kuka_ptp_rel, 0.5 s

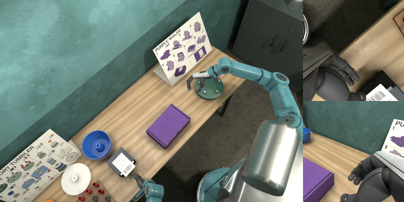R joints 57 57 -38 99 85 -59 30, 561 -237 972, -9 57 -82, 99 15 0, 31, tips 15 25 124, 21 70 125, 4 72 125. L joints 64 74 -75 125 42 -61 -119, 511 337 880, 94 -1 -34, 34 0 94, 26, tips 15 -26 124, 21 -67 125, 4 -67 126. Torso joints 263. Base. Camera 240 305 2067, 38 -27 -89, -74 -66 -11

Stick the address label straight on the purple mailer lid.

R: GRIP(35.6)
L: PTP_REL {A1 1.26, A2 -3.40, A3 0.52, A4 -5.06, A5 1.79, A6 0.05, A7 -2.74}
L: GRIP(22.4)
L: SET_thumb({thumb_x 0.3, thumb_y -4.3, thumb_z -0.1})
L: SET_middle({middle_x 0.0, middle_y 0.5, middle_z -1.1})
